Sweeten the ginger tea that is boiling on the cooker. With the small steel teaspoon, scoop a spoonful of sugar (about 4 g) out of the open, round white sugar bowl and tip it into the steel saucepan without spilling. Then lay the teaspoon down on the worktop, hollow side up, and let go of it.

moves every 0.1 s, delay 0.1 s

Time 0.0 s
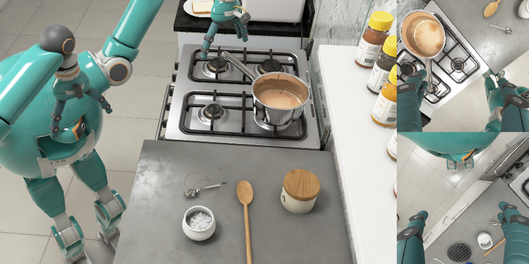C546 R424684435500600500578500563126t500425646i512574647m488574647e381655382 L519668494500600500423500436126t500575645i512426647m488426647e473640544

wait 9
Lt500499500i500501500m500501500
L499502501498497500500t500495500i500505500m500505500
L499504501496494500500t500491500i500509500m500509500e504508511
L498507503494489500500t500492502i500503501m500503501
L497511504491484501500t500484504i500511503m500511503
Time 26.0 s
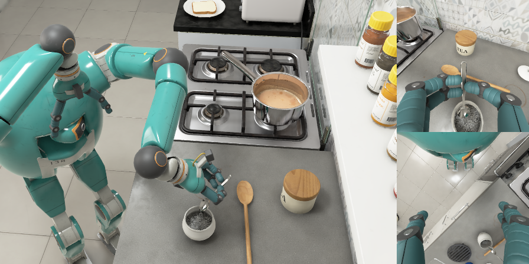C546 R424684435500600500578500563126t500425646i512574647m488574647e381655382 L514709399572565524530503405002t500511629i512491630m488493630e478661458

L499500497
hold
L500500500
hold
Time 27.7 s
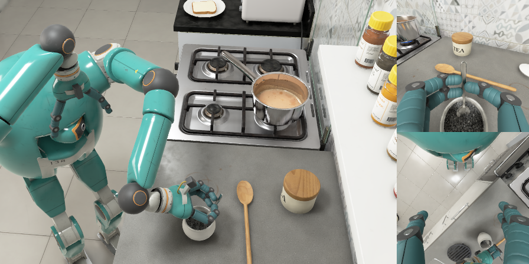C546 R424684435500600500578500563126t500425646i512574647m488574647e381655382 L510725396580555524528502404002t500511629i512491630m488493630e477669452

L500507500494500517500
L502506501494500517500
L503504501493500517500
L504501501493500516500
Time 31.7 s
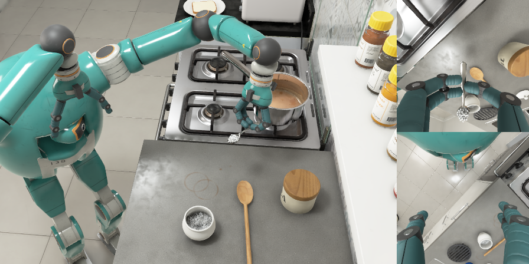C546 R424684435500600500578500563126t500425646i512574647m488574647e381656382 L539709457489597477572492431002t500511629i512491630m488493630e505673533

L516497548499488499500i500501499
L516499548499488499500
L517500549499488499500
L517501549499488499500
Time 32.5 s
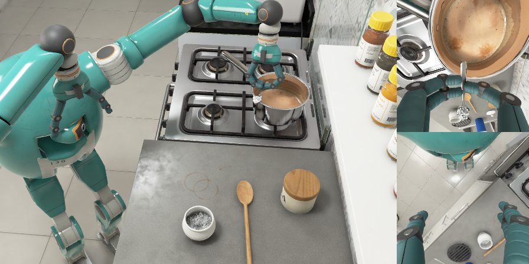C546 R424684435500600500578500563126t500425646i512574647m488574647e381656382 L553708499502595470592487463002t500511629i512491630m488493630e494676559

L513500540501489496500e489506517
L510499531503490493500
L506498520505492490500
L503498512508493487500
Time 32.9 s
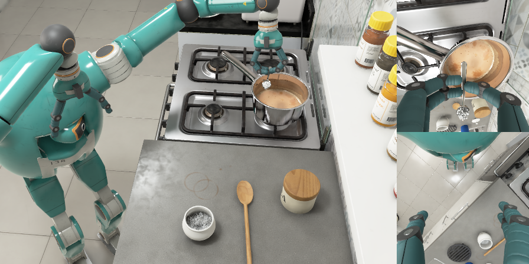C546 R424684435500600500578500563126t500425646i512574647m488574647e381655382 L559708515514595474595480478002t500511629i512491630m488493630e489678566

L500496506509494485500
L499496503510495485500
L499496502510496485500
L500496501511496485500
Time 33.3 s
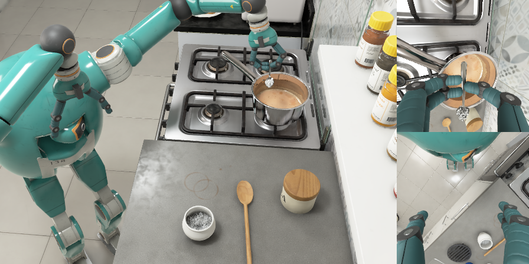C546 R424684435500600500578500563126t500425646i512574647m488574647e381655382 L559707518536593489591462481002t500511629i512491630m488493630e485678570

L500496501511497486500
L500497500512498486500e497501503
L499496500512498486500
L500496500512499486500
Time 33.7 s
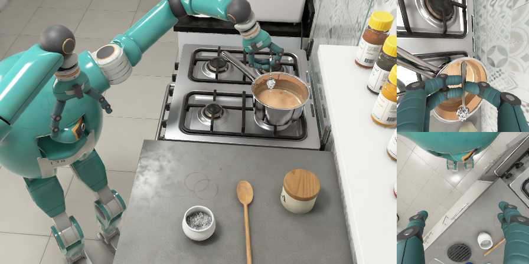C546 R424684435500600500578500563126t500425646i512574647m488574647e381655382 L560705518555583506582447477002t500511629i512491630m488493630e483678571

L500496500513500486500
L500497500514500487500
L500497499514501488500
L501497498515501488500
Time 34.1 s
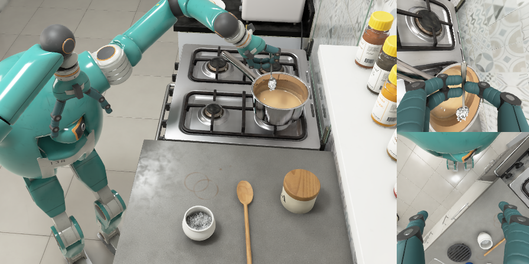C546 R424684435500600500578500563126t500425646i512574647m488574647e381655382 L560703519571568521570437466002t500511629i512491630m488493630e483676571

L501497497515502489500
L502498497515503490500e506500495
L502498497516504490500
L502498497516504491500
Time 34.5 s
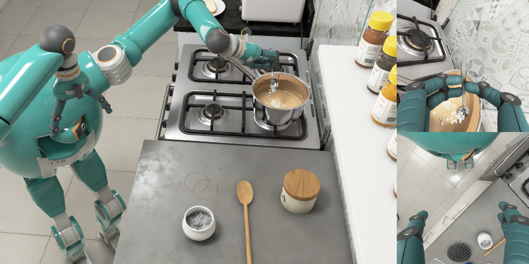C546 R424684435500600500578500563126t500425646i512574647m488574647e381655382 L561701518581549531558436449002t500511629i512491630m488493630e485676569

L502498497515504493500
L502498497512504494500
L501499498508503495500
L501499499506502497500
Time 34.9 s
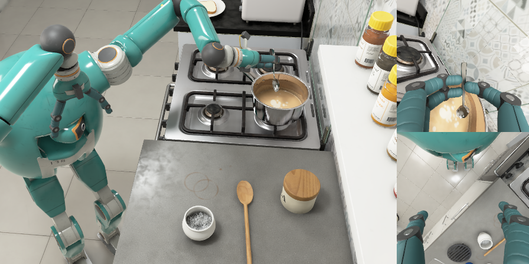C546 R424684435500600500578500563126t500425646i512574647m488574647e381655382 L562700517588533534548443434002t500511629i512491630m488493630e486675567

hold
hold
hold
hold
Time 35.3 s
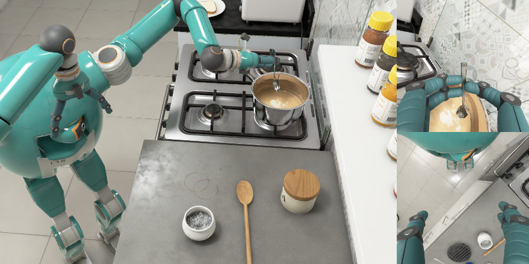C546 R424684435500600500578500563126t500425646i512574647m488574647e381655382 L562700517589531535546445431002t500511629i512491630m488493630e486675567

hold
hold
L498496499498500501500
L496492496495500503500
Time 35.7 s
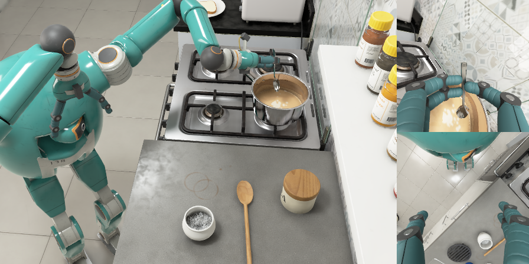C546 R424684435500600500578500563126t500425646i512574647m488574647e381655382 L562699516589531534546444431002t500511629i512491630m488493630e486675567

L491489491492501506500
L486488484489502508500
L479491476486503511500
L475496470485503514500
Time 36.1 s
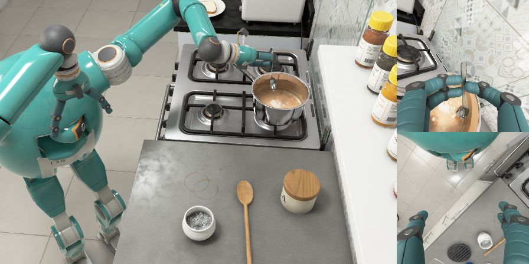C546 R424684435500600500578500563126t500425646i512574647m488574647e381655382 L557695511586544528551440438002t500511629i512491630m488493630e487675566

L473501467486504516500
L473505465487504517500
L474507464488505517500i500500501m500502499
L475508464489506518500
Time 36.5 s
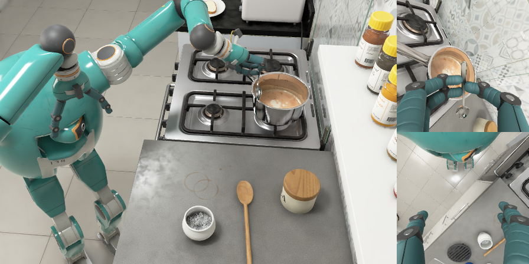C546 R424684435500600500578500563126t500425646i512574647m488574647e381655382 L545697496574567512561441447002t500511629i512491630m488493630e492675561

L475510464490506518500
L476513465492506518500
L477520465494507518500
L478525465495508518500
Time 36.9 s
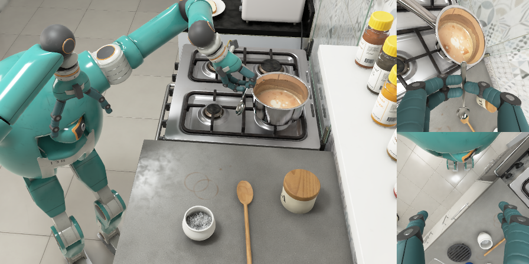C546 R424684435500600500578500563126t500425646i512574647m488574647e381655382 L534702481554584496571452448002t500511629i512491630m488493630e497674553

L478529466496508517500
L478531466497507517500
L478532465498508517500
L479531465498509516500e511502477
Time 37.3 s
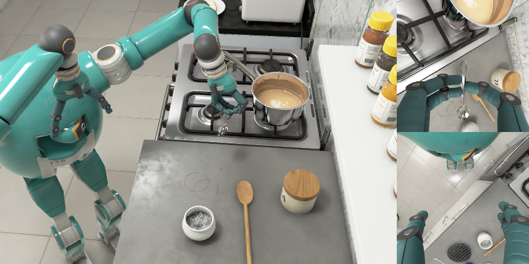C546 R424684435500600500578500563126t500425646i512574647m488574647e381655382 L524715465530595487575468442002t500511629i512491630m488493630e502675545

L479532465499509516500e511501474
L479531466500509516500
L482532470500507515500
L486533476500505513500
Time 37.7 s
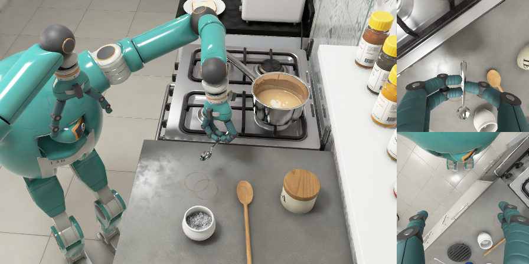C546 R424684435500600500578500563126t500425646i512574647m488574647e381655382 L514729451505599484572486433002t500511629i512491630m488493630e507676533

L491532484500502510500
L495531491501499507500
L498527496501498504500
L500523498500498502500
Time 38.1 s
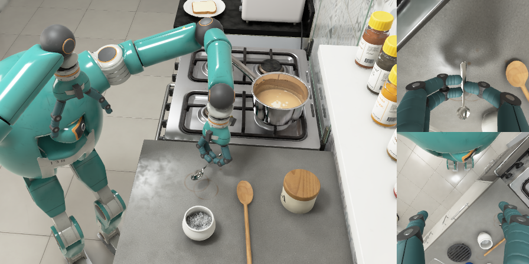C546 R424684435500600500578500563126t500425646i512574647m488574647e381655382 L511743444491599485573497431002t500511629i512491630m488493630e509681527

L501516500
L501511501
L500506500i500501500
L500504500t500499500
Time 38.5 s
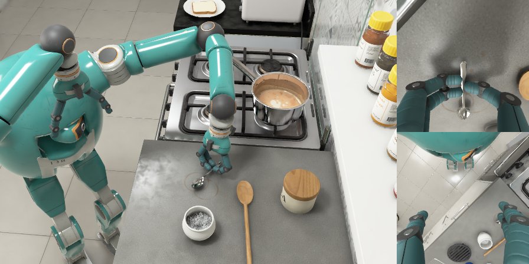C546 R424684435500600500578500563126t500425646i512574647m488574647e381655382 L511749444490598485574497432002t500511629i512491630m488493630e509683527

Lm500501500
Lt500501500i500499500m500499500
Lt500503500i500497500m500498500
Lt500504500i500496500m500496500
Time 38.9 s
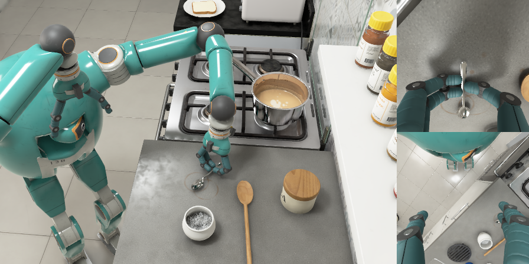C546 R424684435500600500578500563126t500425646i512574647m488574647e381655382 L511750444490598485573497432003t500511629i512491630m488492631e510683527

Lt500506500i500493500m500492500
Lt500509500i500488500m500488500
Li500491500
hold
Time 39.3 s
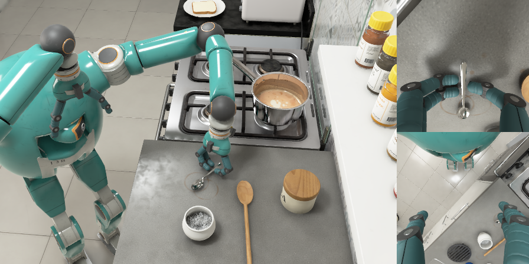C546 R424684435500600500578500563126t500425646i512574647m488574647e381655382 L511750444490598485573497432020t500519629i512482630m488483630e510683527

Li500497501
hold
hold
hold
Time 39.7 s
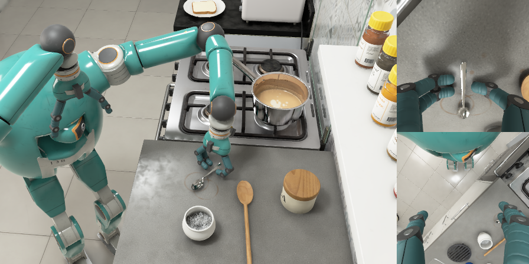C546 R424684435500600500578500563126t500425646i512574647m488574647e381655382 L511750444490598485573497432026t500522629i512479630m488479631e510683527

hold
L500497500
L500492501t500504500i500495501m500496500
L501484502t500505500m500495500
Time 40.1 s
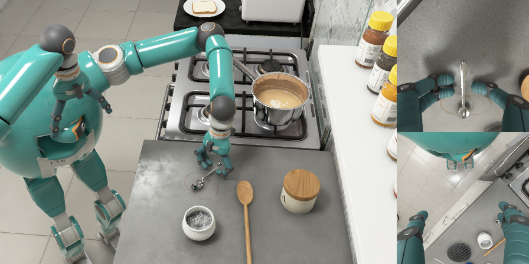C546 R424684435500600500578500563126t500425646i512574647m488574647e381655382 L511749444490598485573497432027t500522629i512478631m488479631e509682527

L502477503t500503500i500498500m500497500
L503469503t500507501i500494500m500493500e497490502
L502463503t500503500i500498500m500497500e496487503
L503459504t500507503i500490505m500490505
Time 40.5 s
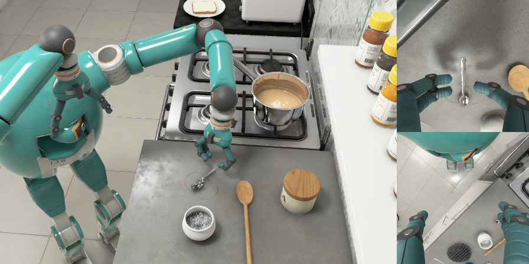C546 R424684435500600500578500563126t500425646i512574647m488574647e381655382 L512738445490598485573497432039t500529630i512472631m488473631e508678528

L503457505t500503502i500498500m500498500
L503459504t500506504i500491507m500491507
L503464503t500506505i500494505m500494505
L501475502t500510511i500490511m500490511
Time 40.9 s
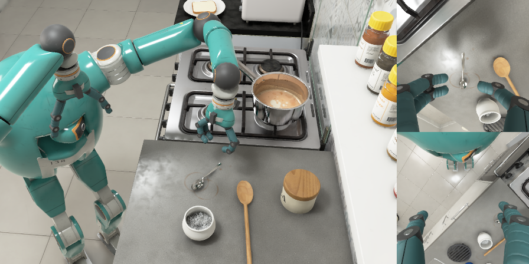C546 R424684435500600500578500563126t500425646i512574647m488574647e381655382 L513720447490598485574497432053t500535633i512465636m488465636e507675529

L501484502
L501492501t500504506
hold
hold
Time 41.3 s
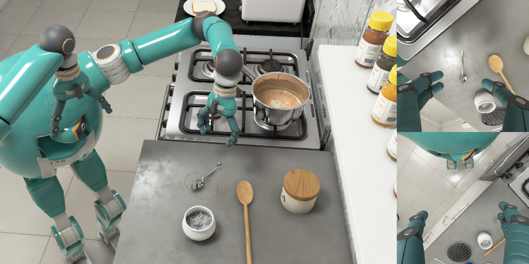C546 R424684435500600500578500563126t500425646i512574647m488574647e381655382 L513714448490598485574497432070t500543644i512457645m488457645e507674528

hold
Lt500501500
hold
hold
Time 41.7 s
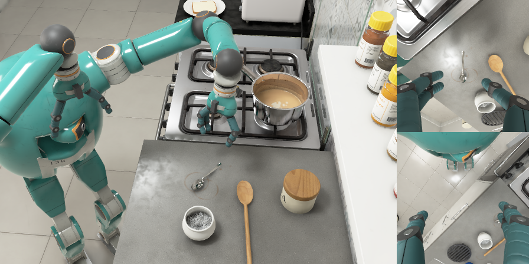C546 R424684435500600500578500563126t500425646i512574647m488574647e381655382 L513714448490598485574497432070t500544644i512457645m488457645e507674528

hold
hold
hold
hold
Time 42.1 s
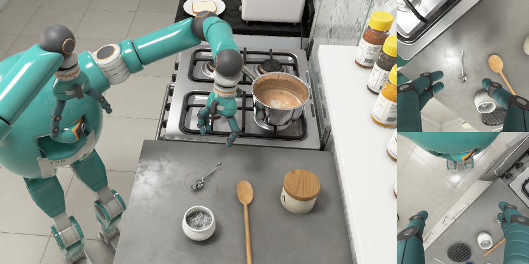C546 R424684435500600500578500563126t500425646i512574647m488574647e381655382 L513714448490598485574497432070t500544644i512457645m488457645e507674528

hold
hold
hold
hold
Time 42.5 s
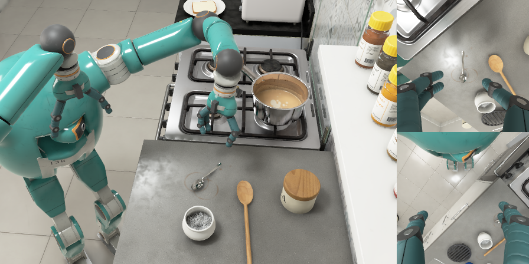C546 R424684435500600500578500563126t500425646i512574647m488574647e381655382 L513714448490598485574497432070t500544644i512457645m488457645e507674528

hold
hold
hold
hold
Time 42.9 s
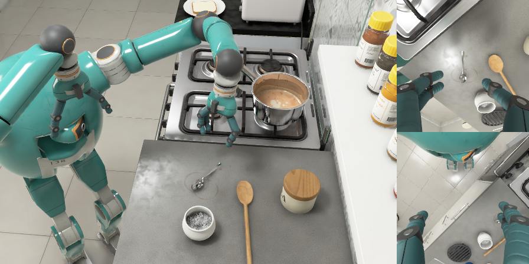C546 R424684435500600500578500563126t500425646i512574647m488574647e381655382 L513714448490598485574497432070t500544644i512457645m488457645e507674528

done
